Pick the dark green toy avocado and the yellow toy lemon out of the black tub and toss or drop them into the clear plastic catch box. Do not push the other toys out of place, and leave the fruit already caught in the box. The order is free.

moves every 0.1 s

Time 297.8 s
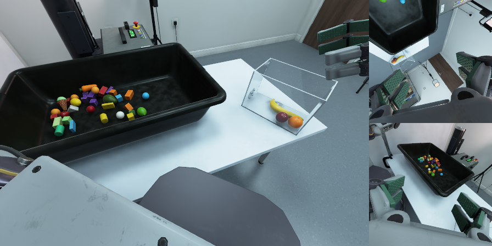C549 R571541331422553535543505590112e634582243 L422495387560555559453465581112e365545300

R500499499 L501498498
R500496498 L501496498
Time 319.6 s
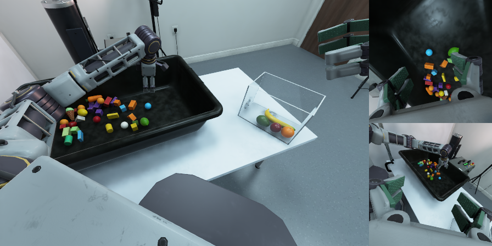C549 R571540330422553535543505590112e634582243 L457614414481594528514531406096e396577330

L444513500496504511500
L444514500496504511500
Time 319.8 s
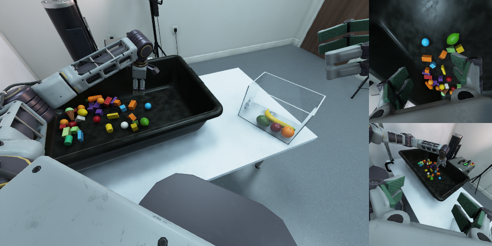C549 R571540330422553535543505590112e634582243 L442618414472593525508528404096e391576327

L444514500496505511500
L445515500496505511500
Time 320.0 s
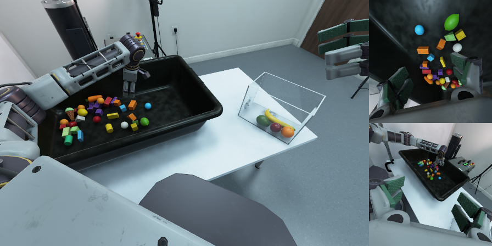C549 R571540330422553535543505590112e634582243 L430621415466591524502526403096e386574324

L446516500496504511500
L446517499495504510500
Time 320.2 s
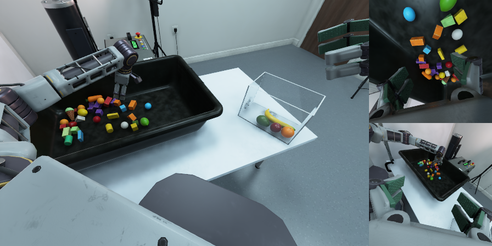C549 R571540330422553535543505590112e634582243 L419626415459589522497522403096e383573321

L446517499495504510500
L446517500496504510500
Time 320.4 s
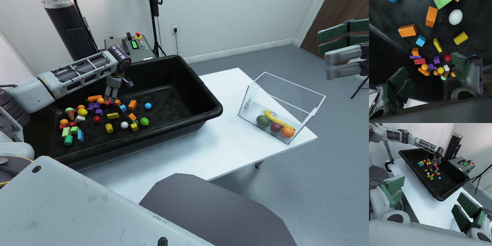C549 R571540330422553535543505590112e634582243 L410629415455587520493519402096e380571319

L447517500496505510500
L447517499496505511500
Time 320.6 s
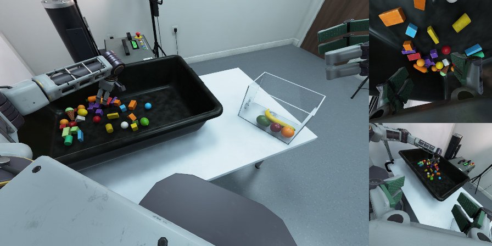C549 R571540330422553535543505590112e634582243 L395634416448583519487514402096e378571317

L446518499496504511500
L447518500496504510500
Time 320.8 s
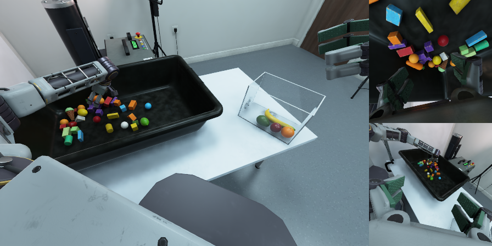C549 R571540330422553535543505590112e634582243 L383639416442580517483509402096e377570315

L449517500496504510500
L455514499496504509500
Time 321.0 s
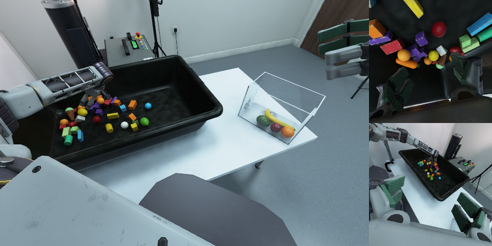C549 R571540330422553535543505590112e634582243 L372643416437576517480505402096e377571314

L463511499497504507500
L475507499498502505500
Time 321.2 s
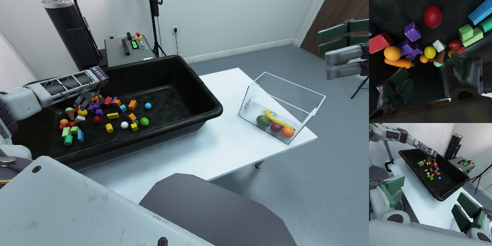C549 R571540330422553535543505590112e634582243 L365646416434573516477501403096e377571314

L485504499499501503500
L493501500
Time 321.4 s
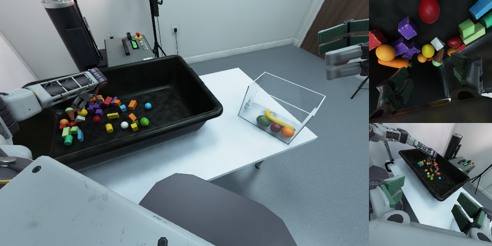C549 R571540330422553535543505590112e634582243 L362647416433572516477500403096e377572314

L497499500
L499498499
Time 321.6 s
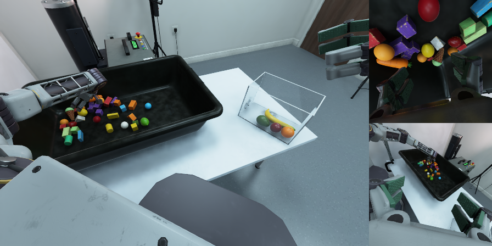C549 R571540330422553535543505590112e634582243 L362647417433572516477500403096e377572314

hold
hold
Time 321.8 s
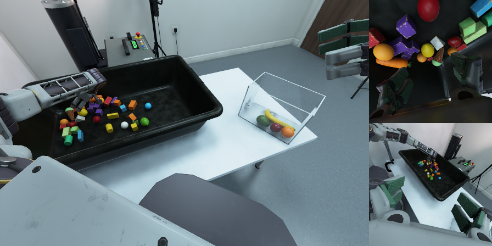C549 R571540330422553535543505590112e634582243 L361647417433572516477500403096e377572314

L500498499500501501500
hold
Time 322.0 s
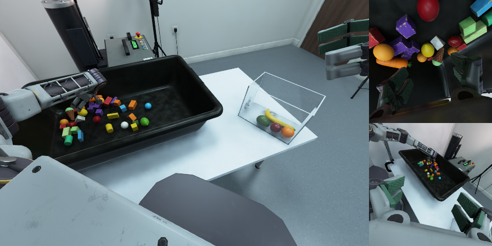C549 R571540330422553535543505590112e634582243 L361647417432572517476500403096e377572314

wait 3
L502498499
L503497498
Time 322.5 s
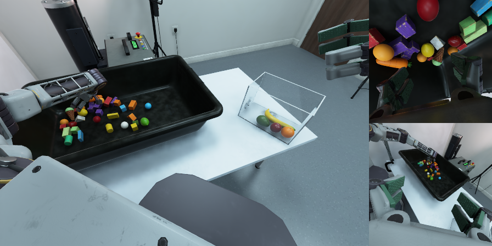C549 R571540330422553535543505590112e634582243 L361647417432572517476500403096e377572314

hold
hold
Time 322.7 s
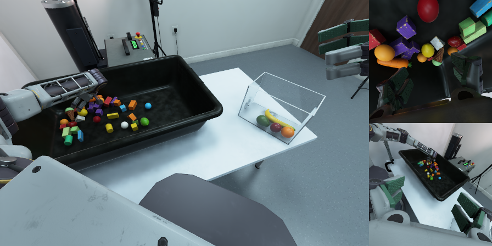C549 R571540330422553535543505590112e634582243 L362647416432572517476500403096e376572314

hold
L494501501500497501490
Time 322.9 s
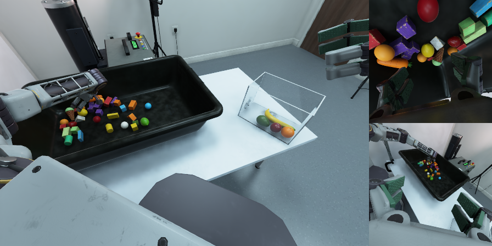C549 R571540330422553535543505590112e634582243 L362647416432572516476500403096e377572314

L487505502501494502469e511508510
L479509504501491503500
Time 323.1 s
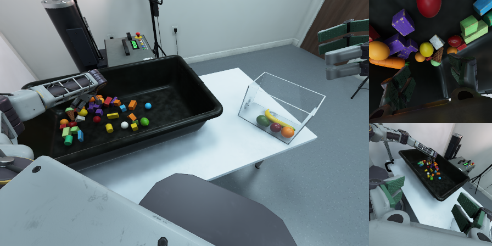C549 R571540330422553535543505590112e634582243 L358649417430570513482500402078e378573316

L474511505501489504469
L478515503500490503500
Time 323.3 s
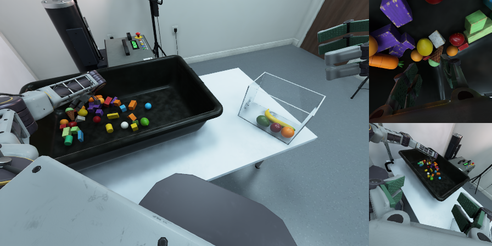C549 R571541330422553535543505590112e634582243 L352652419427568507490500400056e383577319

L485517502500493503500
L492516501501496502500
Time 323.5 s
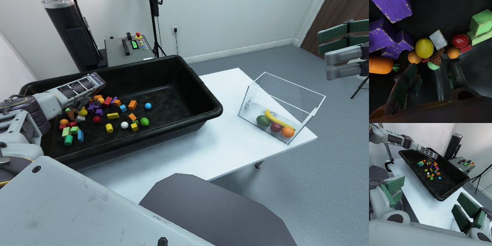C549 R571540330422553535543505590112e634582243 L350655419426568504494499400056e388581322

L498513499
L500511498
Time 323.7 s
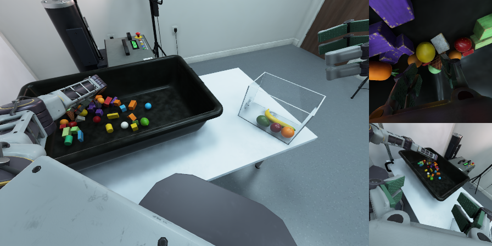C549 R571540330422553535543505590112e634582243 L349660420426567503496500400056e391583323

L500510498
L501508499
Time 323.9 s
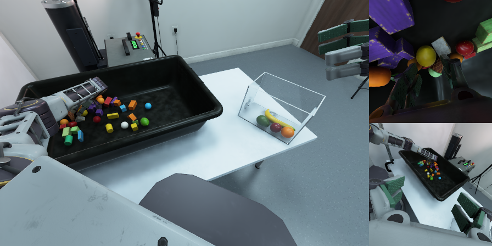C549 R571540330422553535543505590112e634582243 L349662420426567503496500400056e392584324

L501505499
hold
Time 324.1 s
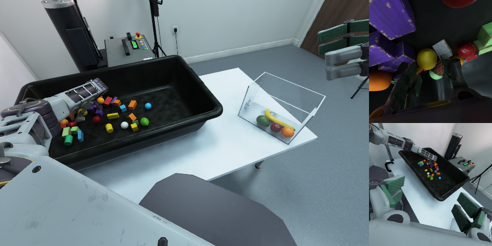C549 R571540330422553535543505590112e634582243 L349663420426567503496500400056e393585324

hold
L501497499500500500479
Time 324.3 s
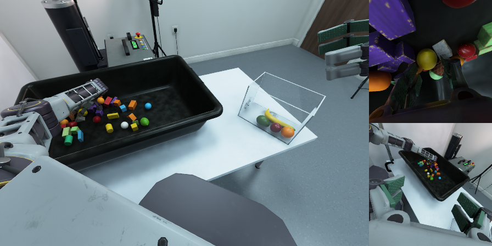C549 R571540330422553535543505590112e634582243 L349663420426567503496500400056e393585324

hold
hold
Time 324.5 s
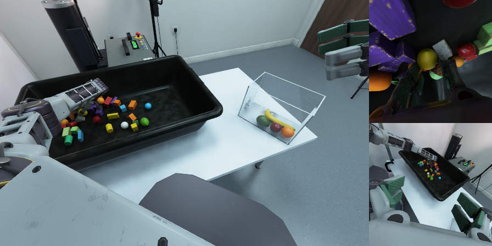C549 R571540330422553535543505590112e634582243 L349663420426567503496500400044e393585324

hold
hold
L500493498
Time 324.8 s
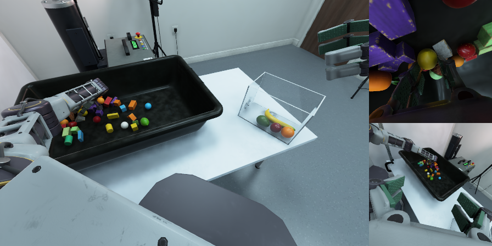C549 R571540330422553535543505590112e634582243 L349663420426567503496500400042e393585324

L500486498
L500478498
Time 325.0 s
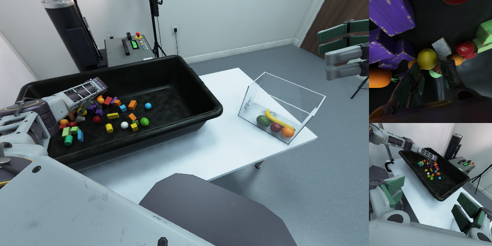C549 R571540330422553534543505590112e634582243 L349661419426567503495500400042e391584324

L501472499
L504467499
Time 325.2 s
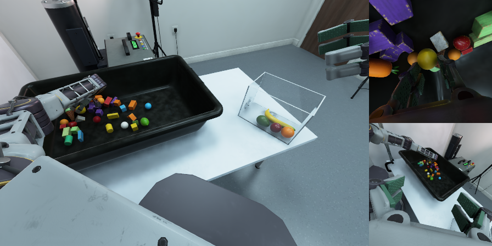C549 R571540330422553534543505590112e634582243 L349657419426567503495500400042e389581322

L508466499
L510469498
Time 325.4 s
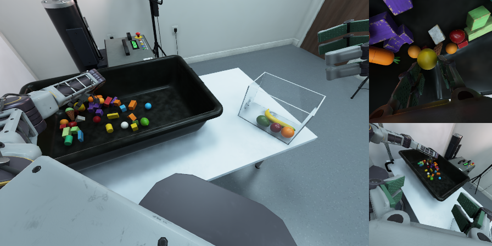C549 R571540330422553534543505590112e634582243 L351649419426567504495500400042e386578321

L510475498
L507482498
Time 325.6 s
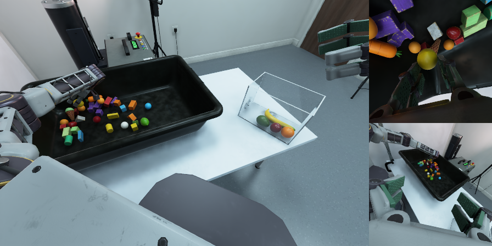C549 R571540330422553534543505590112e634582243 L353644419426567504495500400042e384576320

L505488499
hold
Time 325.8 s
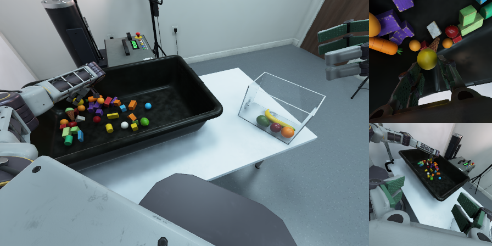C549 R571540330422553534543505590112e634582243 L354641419426567503496500400042e384575320

L501497499
hold
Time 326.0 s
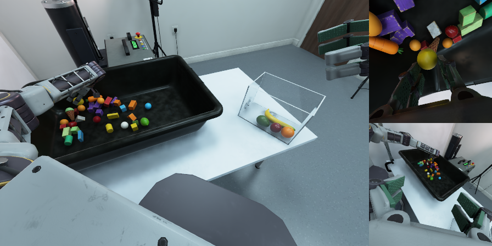C549 R571540330422553534543505590112e634582243 L354641419426567503496500400042e384575320

hold
L509495498500502499500
L519492499499505498500
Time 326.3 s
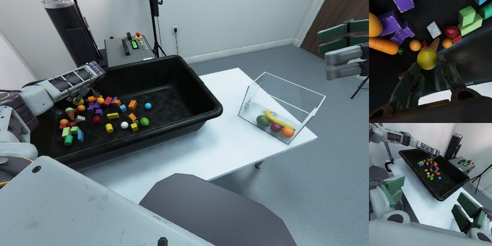C549 R571540330422553534543505590112e634582243 L355641419426567504494500400042e383575320

L531488499498508498500
L541485500497511497500
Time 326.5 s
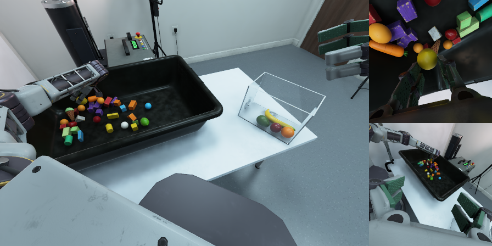C549 R571540330422553534543505590112e634582243 L359639419427568506491499400042e382574319

L550483500497513496500
L555482500496514495500e499492501
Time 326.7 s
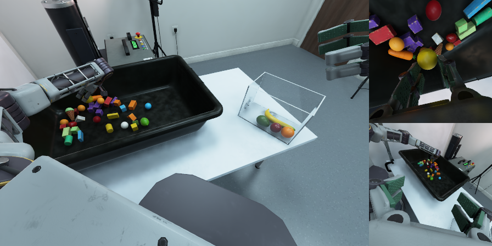C549 R571540330422553534543505590112e634582243 L369636419430570511481497402042e380572318

L557481500496516495500
L557481500496516495500
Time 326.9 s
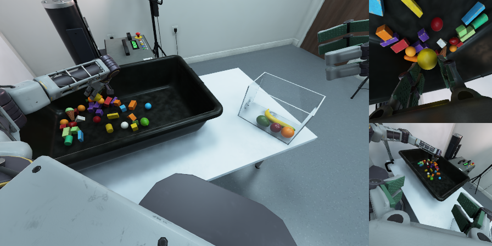C549 R571541330422553534543505590112e634582243 L384632419435574519467495406042e380570318

L557482499496516495500
L557481500496516495500
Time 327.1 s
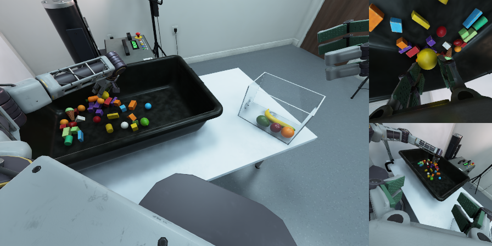C549 R571541330422553534543505590112e634582243 L396628419440576524456494411042e380570318

L557481500496516495500
L558482500496516495500
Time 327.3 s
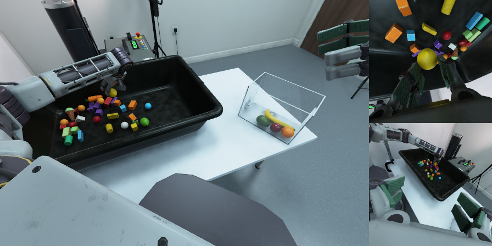C549 R571541330422553534543505590112e634582243 L405625419444578528448493415042e381570320

L559482499496516495500
L558482499497516495500
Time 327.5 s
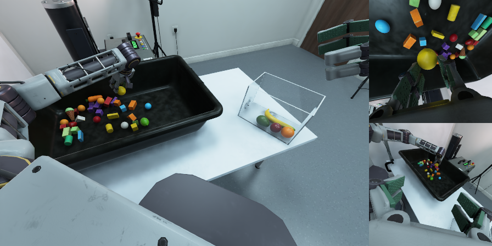C549 R571541330422553534543505590112e634582243 L421621419453582532435492424042e384571322

L557483500498516496500
L557484500498516497500
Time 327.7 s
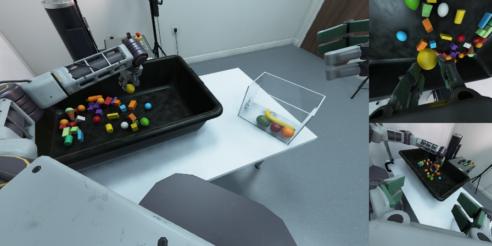C549 R571541330422553534543505590112e634582243 L433618419459584536426493433042e387572325

L558485499498516497500
L558485499499516497500
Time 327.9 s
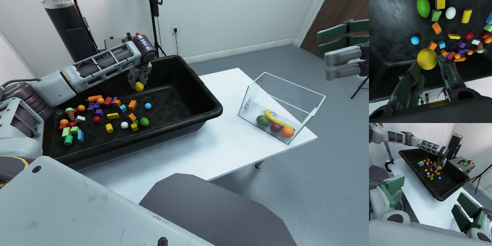C549 R571541330422553534543505590112e634582243 L446615419465585539419494442042e391574328

L558486499500516497500e524503516
L558487499500516498500
